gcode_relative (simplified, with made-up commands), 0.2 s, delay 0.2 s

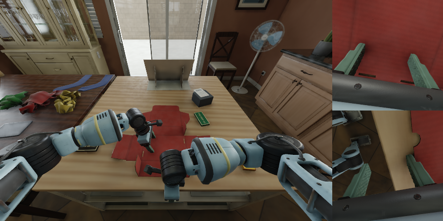R 327 -20 14, -4 -1 -100, 100 -2 -4, 64. L 534 75 17, 0 -27 -96, -100 2 0, 77. Base. Head 0 42. Camera 203 0 559, 74 0 -67, 0 -100 0

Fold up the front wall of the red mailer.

T1 G91 G1 X3.4 Y0.0 Z3.1 A0.0 B0.0 C0.0 S64.9
T2 G91 G1 X0.0 Y0.0 Z0.0 A0.0 B0.0 C0.0 S78.4
